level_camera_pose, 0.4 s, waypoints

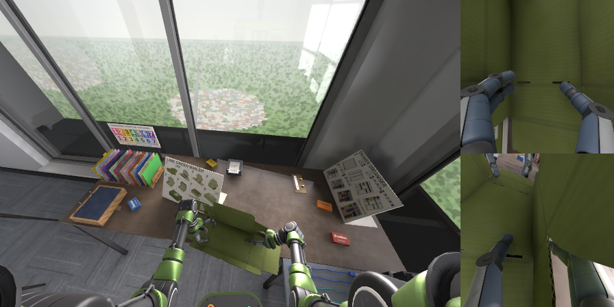R 121 934 335, -80 38 47, 30 -42 86, 47, tips 0 -51 153, 12 13 147, -12 13 147. L -119 921 335, 52 85 12, -40 37 -84, 73, tips 0 46 146, 12 -44 147, -12 -44 147. Base. Camera 973, 0 69 73, 100 0 0
R530733334420538547530458586047t500500500i500500500m500500500 L470730334552585512460537416073t500500500i500500500m500500500 B500500500

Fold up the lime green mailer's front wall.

R530734333421539547530457585048t500495499i500494498 L478734326541591501431532435073
